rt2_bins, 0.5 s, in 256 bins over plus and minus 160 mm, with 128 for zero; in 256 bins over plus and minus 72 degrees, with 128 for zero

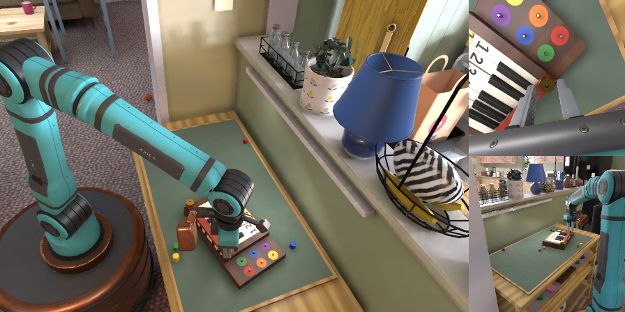R 682 -51 88, 0 0 -100, 29 -96 0, 31. Camera 805 -502 863, -19 70 -68, 95 31 5

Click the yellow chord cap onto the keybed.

0 54 108 125 128 128 137 205
